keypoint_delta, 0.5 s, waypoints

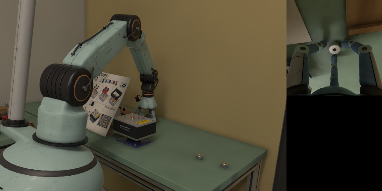R 37 452 1364, 0 100 1, 99 0 13, 43, tips 0 -29 147, 26 15 147, -25 15 147. Base. Camera 472, 1 22 98, 100 -5 0

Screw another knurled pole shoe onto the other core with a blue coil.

R499505500513500502491499498t500506500i495497500m505497500 B500499500
